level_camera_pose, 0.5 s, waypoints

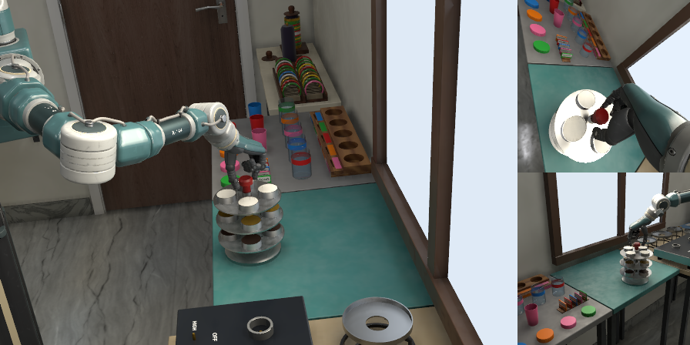R -97 745 1425, 0 100 -1, 69 1 73, 28, tips 15 17 124, 15 77 126, 7 43 74, -10 40 65, -22 40 57. Base. Camera 1745, -4 46 89, 100 9 0
R476686606500600499569501573028t500500500i500500500m500500500r500500500l500500500 B500500500

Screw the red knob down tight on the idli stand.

R476686607500600500495500600028t500501500r500500501l500500502
